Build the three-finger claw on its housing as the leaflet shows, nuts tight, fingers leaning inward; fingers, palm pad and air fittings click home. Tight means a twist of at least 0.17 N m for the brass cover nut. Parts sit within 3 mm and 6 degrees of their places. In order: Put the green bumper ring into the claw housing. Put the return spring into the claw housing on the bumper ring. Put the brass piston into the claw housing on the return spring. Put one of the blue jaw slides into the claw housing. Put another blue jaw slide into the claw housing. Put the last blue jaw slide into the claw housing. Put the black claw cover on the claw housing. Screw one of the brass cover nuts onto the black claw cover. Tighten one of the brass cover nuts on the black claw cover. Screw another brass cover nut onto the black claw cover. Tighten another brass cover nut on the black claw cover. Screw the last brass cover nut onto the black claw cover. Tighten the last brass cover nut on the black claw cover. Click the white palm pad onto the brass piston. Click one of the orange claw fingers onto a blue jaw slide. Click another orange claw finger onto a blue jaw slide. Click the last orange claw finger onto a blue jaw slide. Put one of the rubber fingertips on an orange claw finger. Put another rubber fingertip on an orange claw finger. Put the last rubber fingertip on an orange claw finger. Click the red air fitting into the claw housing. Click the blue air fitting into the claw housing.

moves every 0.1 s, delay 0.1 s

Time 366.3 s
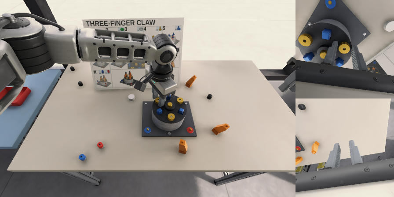C552 R607580323500600499600500501022e627529254 L508605330500600500450501586033e440535309 E500552

Re500501500 L481487513500477500500e485489499
L477493516500472500500
L478497515500469500500
L481499513500467500500
L483501512500467501519
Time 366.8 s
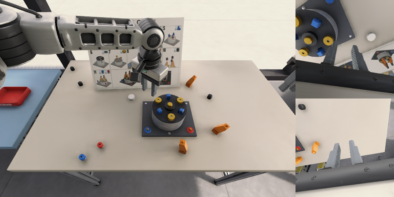C552 R607580323500600499600500501022e627529254 L499598337501600500418501558033e433531309 E500552

L484502511500468501500
L485503510500468500500e490497498
L486504509500467500500
L486504509501467500500
L486506509500468500500
